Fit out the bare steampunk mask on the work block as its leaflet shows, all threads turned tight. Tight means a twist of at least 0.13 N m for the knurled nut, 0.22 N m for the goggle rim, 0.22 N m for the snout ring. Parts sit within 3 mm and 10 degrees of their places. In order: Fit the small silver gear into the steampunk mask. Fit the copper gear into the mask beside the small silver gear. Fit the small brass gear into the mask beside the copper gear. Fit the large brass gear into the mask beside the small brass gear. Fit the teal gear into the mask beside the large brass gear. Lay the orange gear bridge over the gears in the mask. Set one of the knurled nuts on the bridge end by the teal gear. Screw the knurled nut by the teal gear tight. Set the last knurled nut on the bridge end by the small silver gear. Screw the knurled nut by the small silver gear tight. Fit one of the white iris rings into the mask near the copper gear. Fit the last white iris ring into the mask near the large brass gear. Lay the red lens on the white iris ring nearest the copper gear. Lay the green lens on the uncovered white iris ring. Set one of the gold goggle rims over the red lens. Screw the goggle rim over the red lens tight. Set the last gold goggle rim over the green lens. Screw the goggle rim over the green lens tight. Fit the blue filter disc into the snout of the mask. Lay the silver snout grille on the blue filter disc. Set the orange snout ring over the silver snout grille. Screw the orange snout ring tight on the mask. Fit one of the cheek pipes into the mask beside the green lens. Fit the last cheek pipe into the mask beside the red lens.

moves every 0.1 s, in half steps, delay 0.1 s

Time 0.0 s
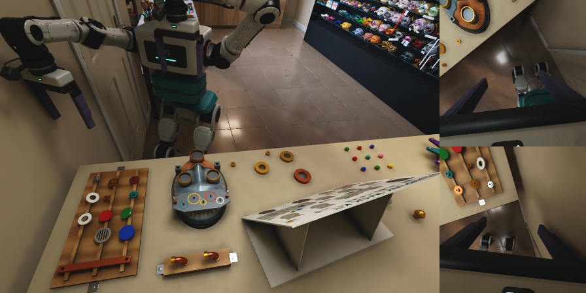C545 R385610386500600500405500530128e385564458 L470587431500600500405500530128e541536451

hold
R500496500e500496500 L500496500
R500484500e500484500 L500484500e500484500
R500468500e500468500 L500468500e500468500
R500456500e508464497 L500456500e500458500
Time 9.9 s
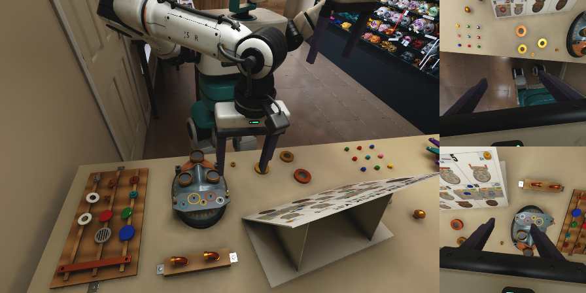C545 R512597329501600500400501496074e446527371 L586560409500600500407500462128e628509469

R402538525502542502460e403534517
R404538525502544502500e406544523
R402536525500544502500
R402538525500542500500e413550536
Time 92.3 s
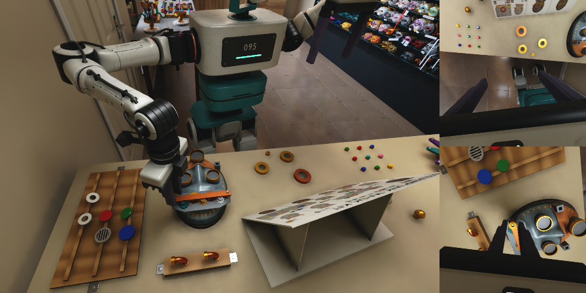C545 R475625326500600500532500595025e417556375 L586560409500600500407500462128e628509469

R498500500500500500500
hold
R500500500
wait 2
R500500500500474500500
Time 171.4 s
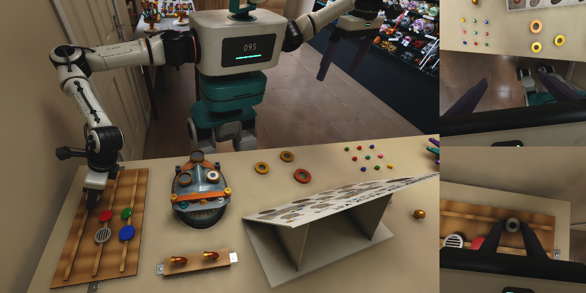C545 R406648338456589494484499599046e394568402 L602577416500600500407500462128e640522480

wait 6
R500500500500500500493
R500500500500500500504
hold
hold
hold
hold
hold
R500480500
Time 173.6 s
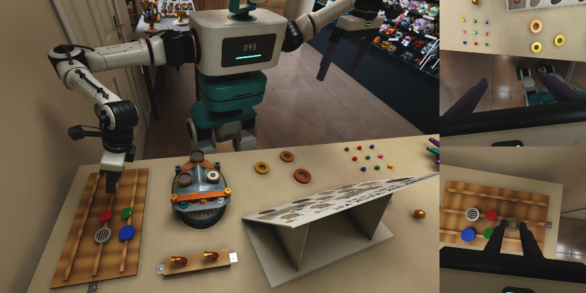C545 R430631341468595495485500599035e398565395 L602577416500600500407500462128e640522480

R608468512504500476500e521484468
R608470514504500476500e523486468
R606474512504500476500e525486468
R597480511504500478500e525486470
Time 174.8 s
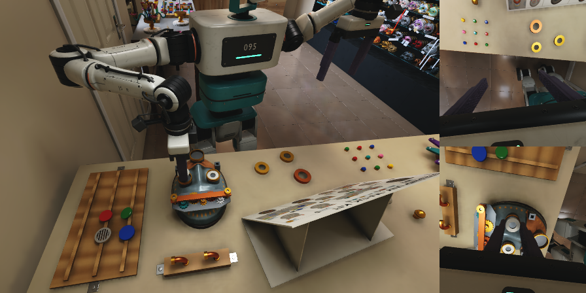C545 R479626347499600500485500599035e411560379 L602577416500600500407500462128e640522480

hold
hold
hold
R500500500
R500504500
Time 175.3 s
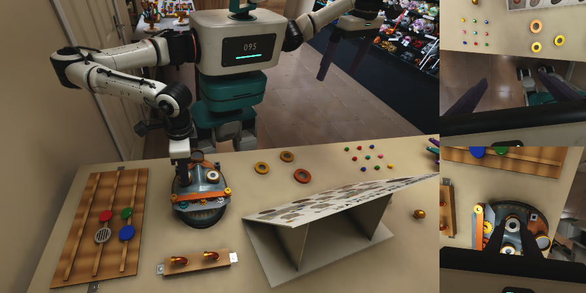C545 R479628347500600500485500599035e411561379 L602577416500600500407500462128e640522480

R502506500
R502504500
R500502500
hold
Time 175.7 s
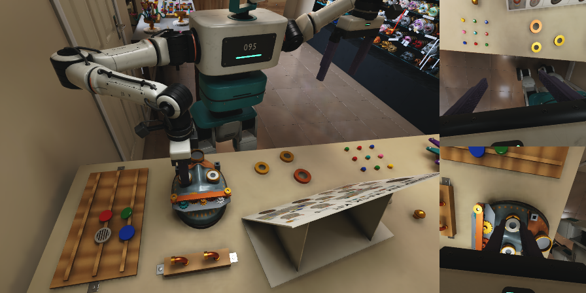C545 R479629347500600500485500599035e411561379 L602577416500600500407500462128e640522480

hold
hold
R500500500500500500510
R500500500500500500507
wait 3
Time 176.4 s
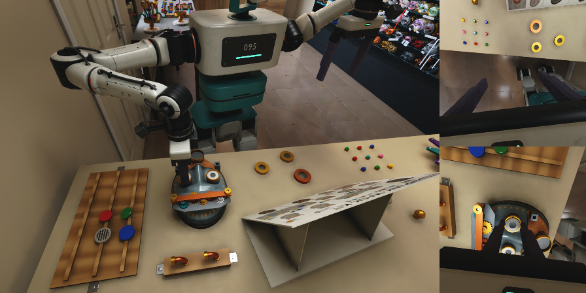C545 R479629347500600500485500599042e411561379 L602577416500600500407500462128e640522480

hold
R500490500
R498470500
R494460497500500500504
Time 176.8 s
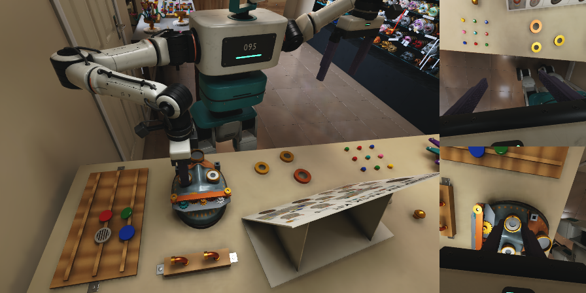C545 R479627347500600500485500599042e411560379 L602577416500600500407500462128e640522480

R485464493
R473474490
R460484484
R458492482
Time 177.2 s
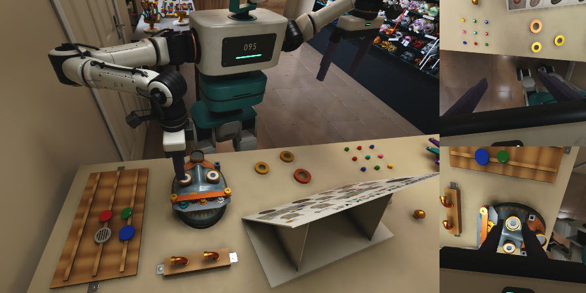C545 R475620345500600500485500599046e408560382 L602577416500600500407500462128e640522480

R463496485
R463502485
R456508480
R441516473
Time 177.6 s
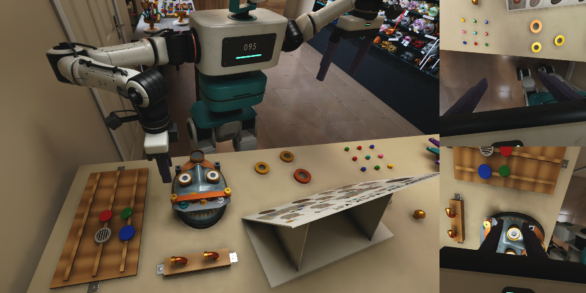C545 R466620342500600500484500599046e405561386 L602577416500600500407500462128e640522480

R425528469
R412538464
R410542464
R412544464
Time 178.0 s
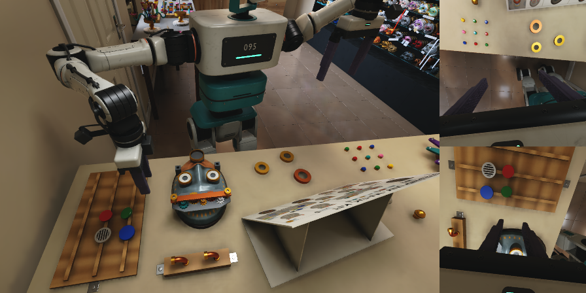C545 R448627334501600500485500599046e400564392 L602577416500600500407500462128e640522480

R412544462
R416544463
R423542469
R440538475
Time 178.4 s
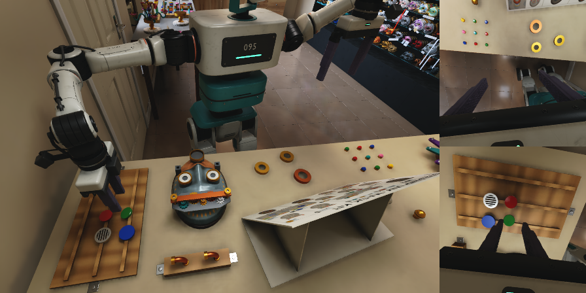C545 R430636326501600501485499599046e398566394 L602577416500600500407500462128e640522480

R463532485
R483520491
R494508497
hold
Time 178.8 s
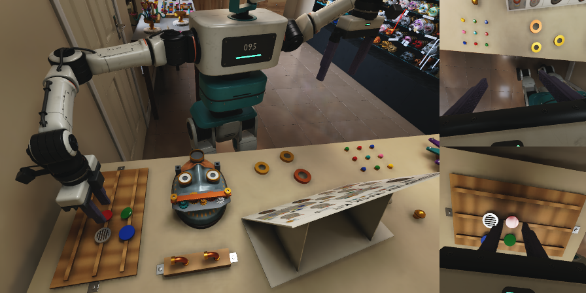C545 R422642323501600500485500599046e399566394 L602577416500600500407500462128e640522480

hold
hold
R502510498
R502518498
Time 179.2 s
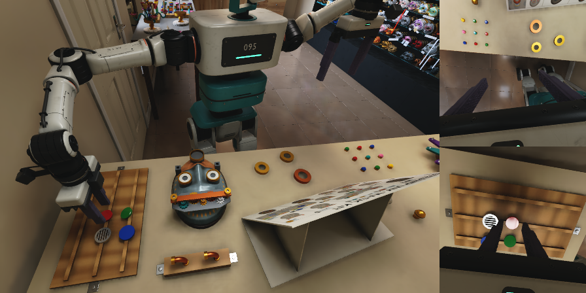C545 R422643323500600500485500599046e399567394 L602577416500600500407500462128e640522480

R502522500
R502518500
R502510500
hold
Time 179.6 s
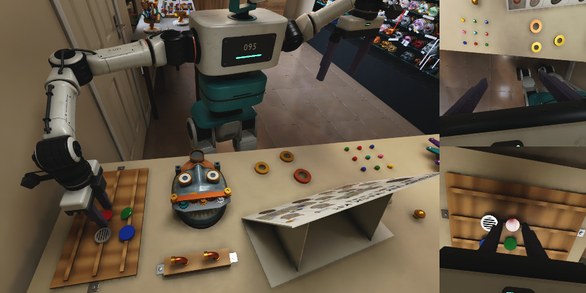C545 R422647323500600500485500599046e399567393 L602577416500600500407500462128e640522480

R500500500
R500500500500500500484
hold
R500500500
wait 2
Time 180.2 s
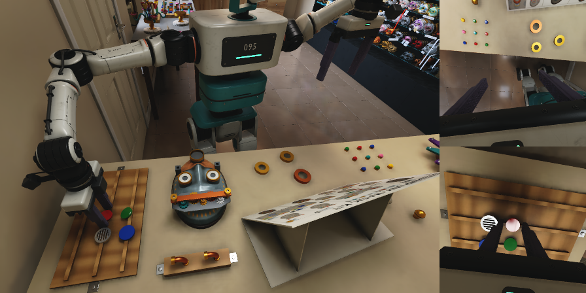C545 R422647323500600500485500599035e399567393 L602577416500600500407500462128e640522480

hold
hold
R500500500500500500494
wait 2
R500480500
R504460502
R527448510500496500500
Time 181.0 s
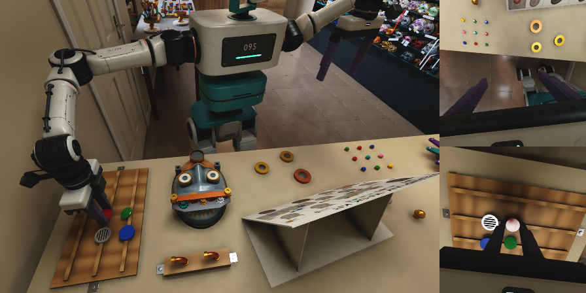C545 R423643323500600500485500599035e399567394 L602577416500600500407500462128e640522480

R552444517500490500500
R573446526500478500500
R585450530502468500500
R589454532502462500500
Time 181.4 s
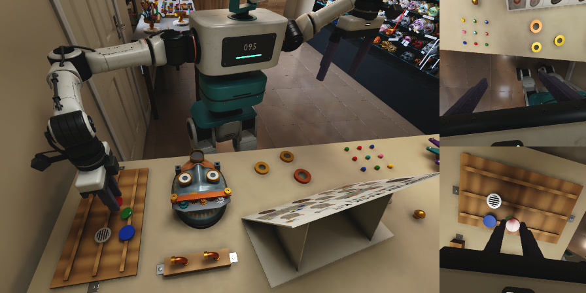C545 R438631329500600500469500595035e399565393 L602577416500600500407500462128e640522480

R591456532502460500500
R593456532502458500500
R595460531502458498500e529484465
R595470533502458498500e529482465
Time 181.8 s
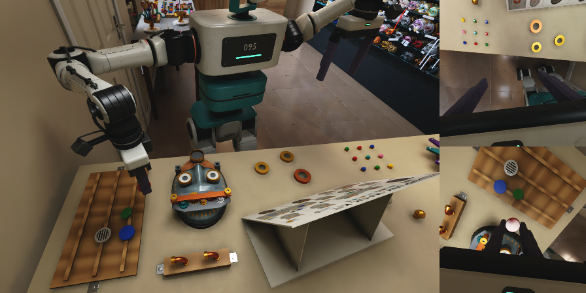C545 R458621336500600500441500580035e404563386 L602577416500600500407500462128e640522480

R598480535500458500500e538486458
R600490535500458500500e544488456
R599498533502460498500
R593502532502464498500
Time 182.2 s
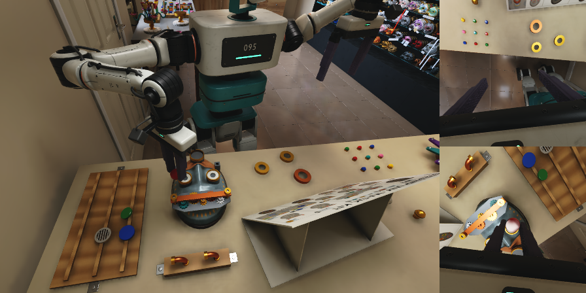C545 R480618343499600500418499557035e414560377 L602577416500600500407500462128e640522480

R583506531500468498500
R564508522500478498500
R546508516500488498500
R539516512500494498500
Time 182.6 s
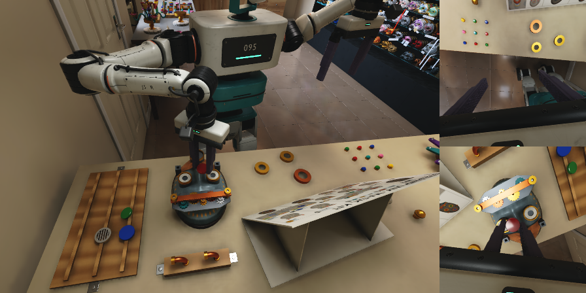C545 R495620349500600500409500542035e424560370 L602577416500600500407500462128e640522480

R537526513500496500500
R525534508
R510534503
R500520502500498498500
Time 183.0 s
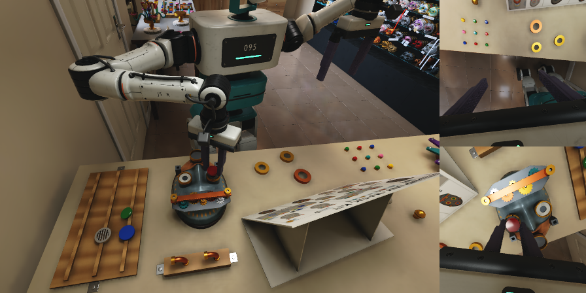C545 R501627351500600500408500540035e428562367 L602577416500600500407500462128e640522480

R500506500
R500500500500500500500
hold
hold
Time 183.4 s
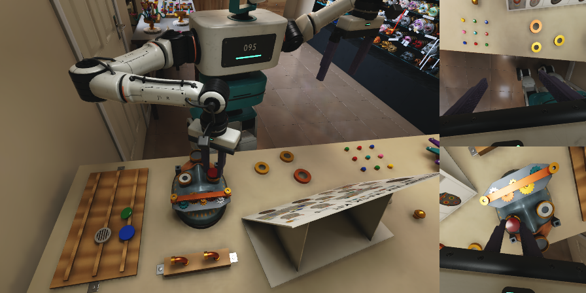C545 R501627351500600500408500540035e427563367 L602577416500600500407500462128e640522480

hold
R500500500
R500504500
R500506500
R500510500
R500508500
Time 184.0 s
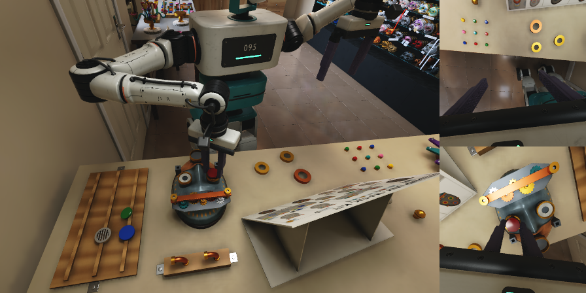C545 R501628351500600500408500540035e427563367 L602577416500600500407500462128e640522480

hold
hold
R500500500500500500510
R500500500500500500507
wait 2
